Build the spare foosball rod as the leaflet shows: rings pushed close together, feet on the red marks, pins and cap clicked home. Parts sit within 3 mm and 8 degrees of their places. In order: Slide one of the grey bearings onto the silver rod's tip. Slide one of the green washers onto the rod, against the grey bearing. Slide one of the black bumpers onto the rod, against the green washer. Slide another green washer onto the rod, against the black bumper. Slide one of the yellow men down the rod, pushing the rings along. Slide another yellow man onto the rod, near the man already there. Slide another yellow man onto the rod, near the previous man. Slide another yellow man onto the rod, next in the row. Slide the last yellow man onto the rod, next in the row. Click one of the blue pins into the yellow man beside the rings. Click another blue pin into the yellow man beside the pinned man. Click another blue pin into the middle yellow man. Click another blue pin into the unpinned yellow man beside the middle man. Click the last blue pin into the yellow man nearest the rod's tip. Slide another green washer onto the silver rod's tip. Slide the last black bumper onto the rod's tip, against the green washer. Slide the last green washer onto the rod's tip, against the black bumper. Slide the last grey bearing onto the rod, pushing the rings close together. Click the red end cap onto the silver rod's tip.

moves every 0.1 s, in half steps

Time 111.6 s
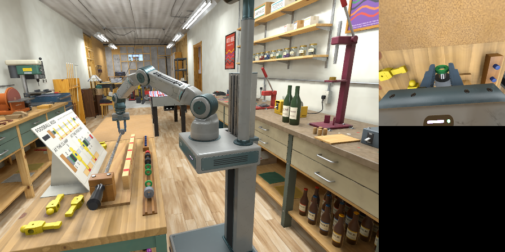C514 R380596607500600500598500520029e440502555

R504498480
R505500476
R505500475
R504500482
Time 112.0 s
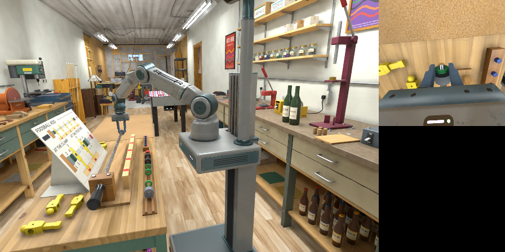C514 R381596602500600500598500520029e440498551

hold
hold
R500500500
R500500498500500500513
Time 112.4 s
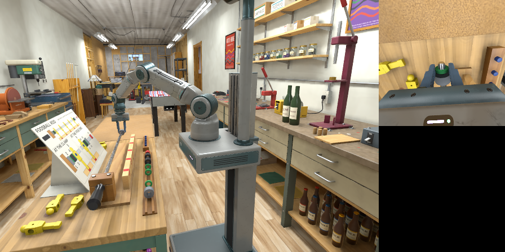C514 R382596602500600500598500520029e440497551

hold
hold
hold
R500496500
R500476500
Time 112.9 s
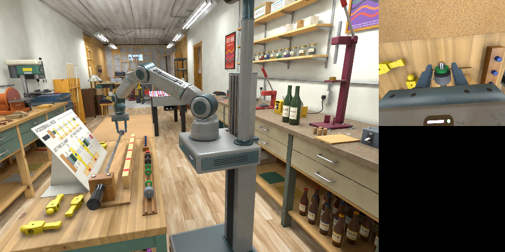C514 R382595602500600500598500520042e440497551

R503456495500500500507
R515448475
R530452453
R542466431
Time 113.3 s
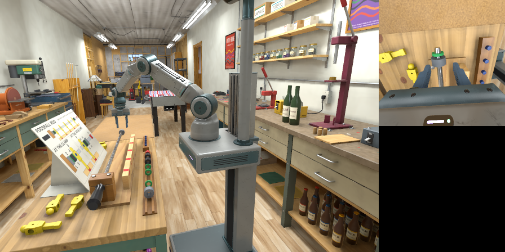C514 R385586597500600500598500520049e444487546

R554484415
R557496407
R557502407
R556506405
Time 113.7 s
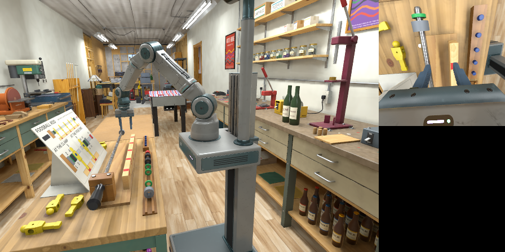C514 R397584578500600500598500520049e452473534

R556506405
R558506406
R557506407
R557506407
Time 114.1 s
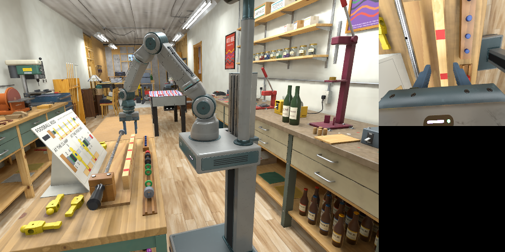C514 R411586554500600500598500520049e460464523

R557506407
R558506406
R558506406
R557506407
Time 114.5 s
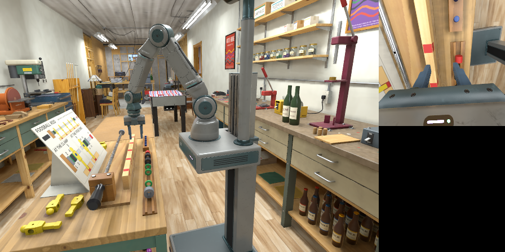C514 R424587534500600500598500521049e468457514

R557508407
R555508407
R555510407
R555518409
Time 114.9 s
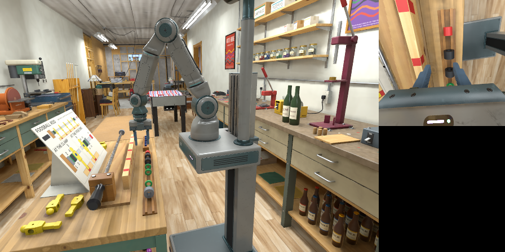C514 R435589516500600500598500520049e476454506

R551528418
R536536442
R521536467
R509524487
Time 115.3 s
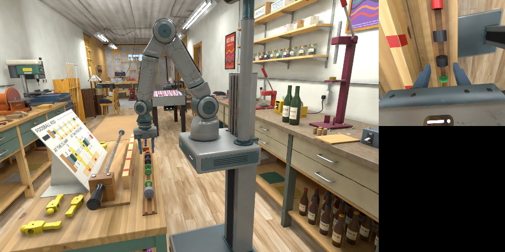C514 R443597503500600500598500521049e473455499

R503508496
hold
hold
hold
hold
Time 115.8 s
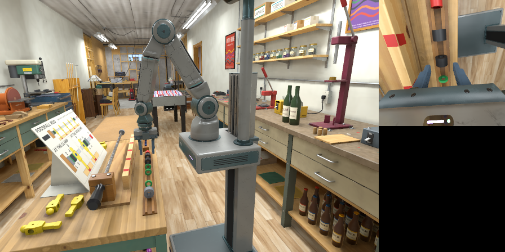C514 R443597503500600500598500521049e472456500

R498516500500502500500
R498532500
R498538500
R500538500
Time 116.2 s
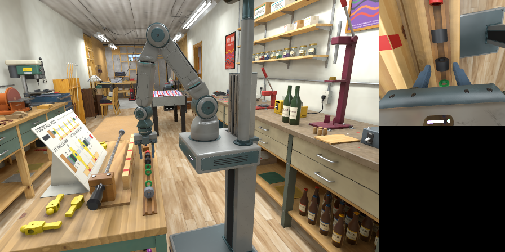C514 R443604503500600500598500520049e466459500

R500534500
R500528500
R500516500
hold
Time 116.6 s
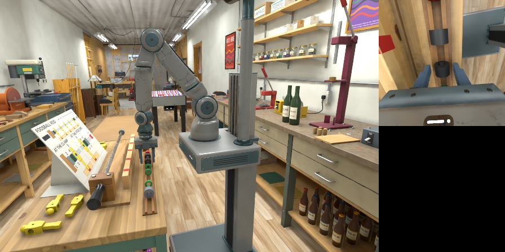C514 R443609503500600500598500520049e459464502

hold
R500500500500500500460
R500500500500500500460
R500500500500500500465
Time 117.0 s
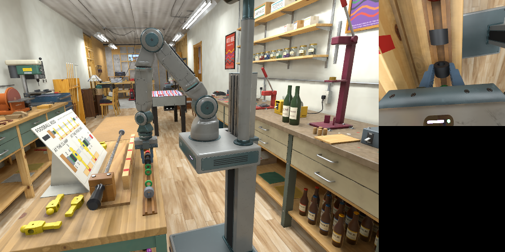C514 R443609503500600500598500520032e459464502

hold
R500496500
R500476500
R499452504
R490430518
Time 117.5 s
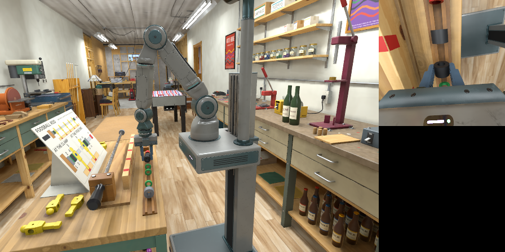C514 R443604503500600500598500520032e465460501

R480422537e575456513
R467432561
R455448581
R449466590
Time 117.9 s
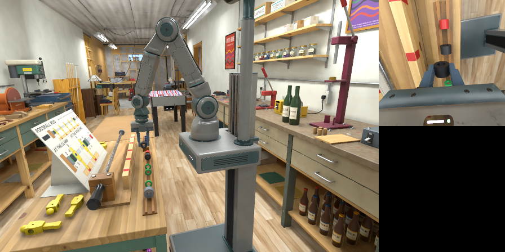C514 R436589515500600499598500520032e476453506

R449478594
R448486596
R446486595
R446486595
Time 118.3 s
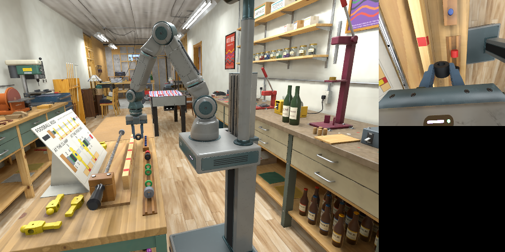C514 R425585536500600499598500520032e471455514

R448486596
R448488596
R448488596
R448486596
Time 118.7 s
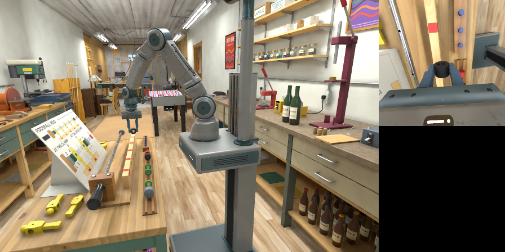C514 R413582556501600499598499520032e464461523

R449486594
R449486594
R448486596
R448486596
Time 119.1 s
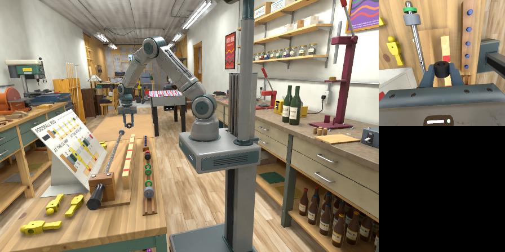C514 R403579575501600500598499520032e456469532

R448488596
R446488595
R447488593
R449494594
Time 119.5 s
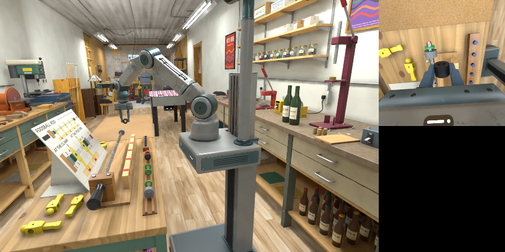C514 R390576598501600499598499519032e448481544

R450506588500500502500
R458530569
R466550546
R478568516
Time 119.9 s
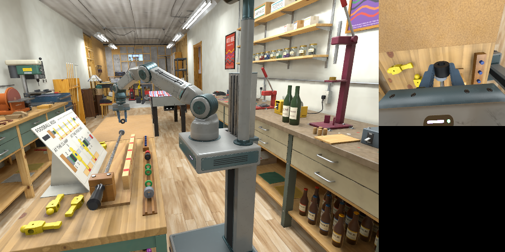C514 R382580613501600499598499519032e442499556

R491576496
R496564487
R500542488
R502520492
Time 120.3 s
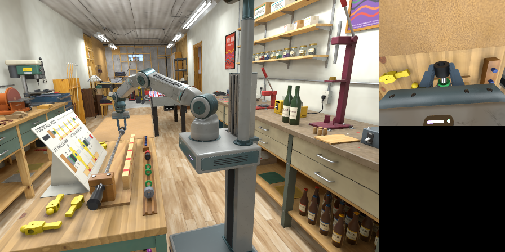C514 R379595612500600499598500519032e440505557

hold
hold
hold
R503500495
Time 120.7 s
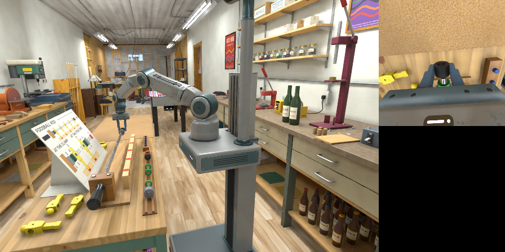C514 R380596611500600499598500519032e440505557

R505500487
R504500480
R504500478
R506500473500500498500
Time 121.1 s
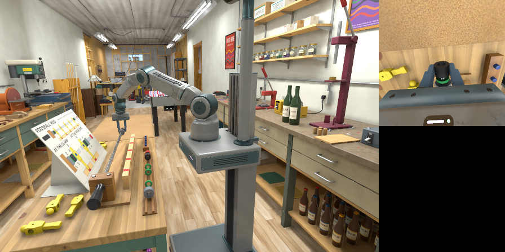C514 R381596607500600499598500519032e440502554

R507498465
R507500465
R506500469
R504500482
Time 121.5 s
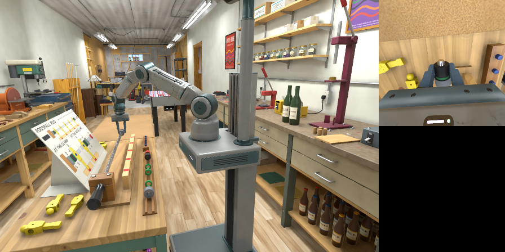C514 R382596600501600500598500519032e440497550

R502500492
hold
hold
R500500500500500500513
hold
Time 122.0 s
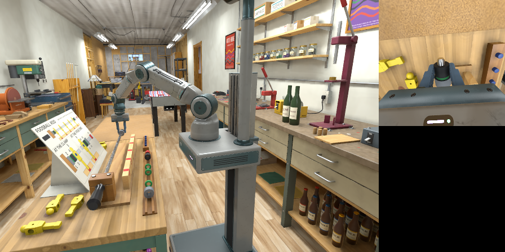C514 R382596600501600500598499519032e440496549

hold
hold
R500486500
R500464500
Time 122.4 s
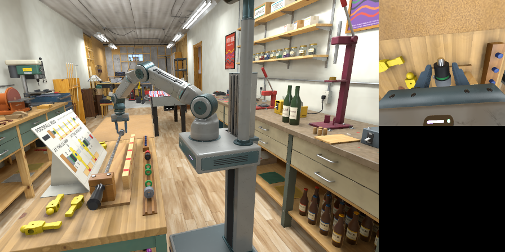C514 R382595600501600500598499519045e440496549

R506444491
R513434474
R524440454
R536456432
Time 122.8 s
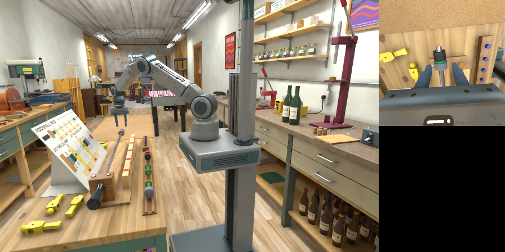C514 R385582595500600500598500519045e445485544

R544476415
R547492407500500500500
R549504406
R549508408
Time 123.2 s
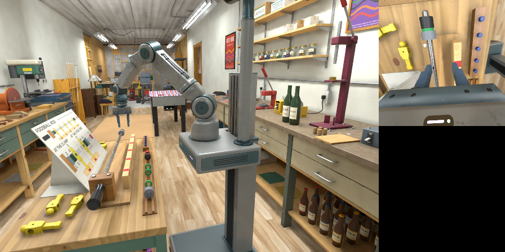C514 R395580575500600500598500520045e452472531

R547508407
R548508405
R549508406
R549508406
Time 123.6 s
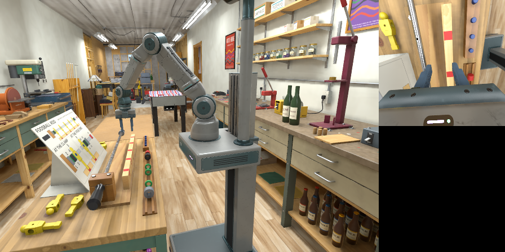C514 R406582555500600500598500520045e460463521

R549508408
R547510407
R548510405
R549508406
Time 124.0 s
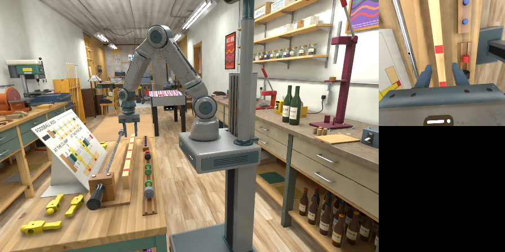C514 R417584534500600500598500520045e467458512

R549508408
R549508408500498500500
R548508405
R548508405
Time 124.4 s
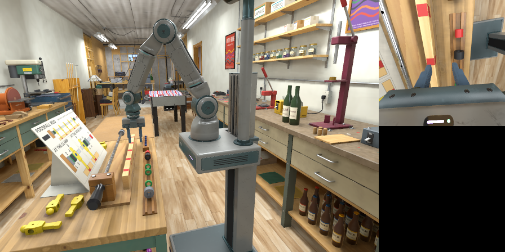C514 R426586517500600500598500520045e475454503

R549510408
R549510408
R549510408
R547510407
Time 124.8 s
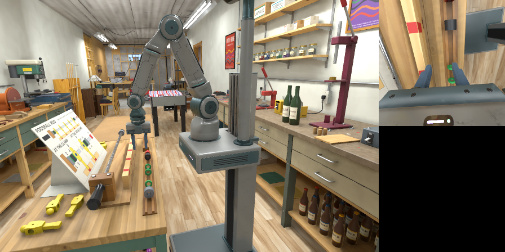C514 R437588496500600500598500520045e481453495

R547516409
R546526413
R536534432
R523538458
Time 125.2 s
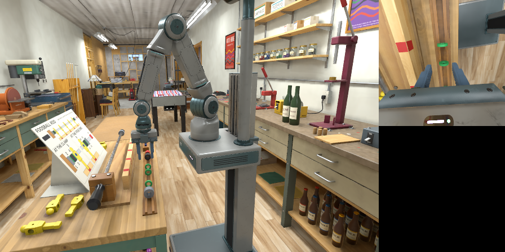C514 R448593476500600500598500520045e482455485

R512530480
R504514493
hold
R500500502
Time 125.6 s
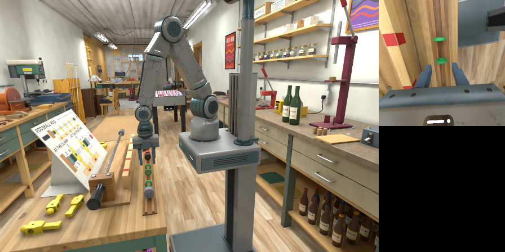C514 R449598473500600500598500520045e479457482

hold
R500508500
R498524500
R498536502
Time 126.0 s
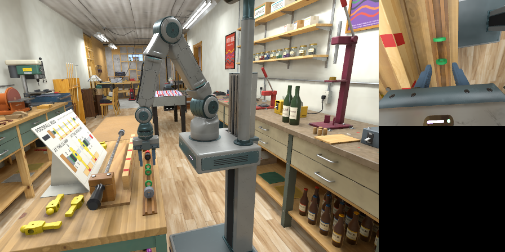C514 R449600473500600500598500521045e477458481

R498540502
R500536500498500502500
R500532500
R500522500
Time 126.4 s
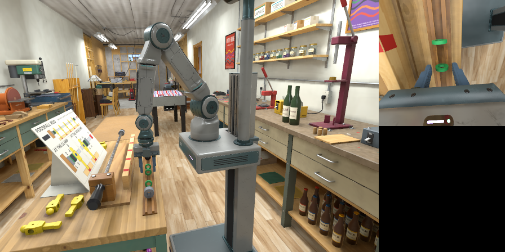C514 R449608473499600499598501520045e468464480

R500510500
R500502500
hold
R500500500500500500460
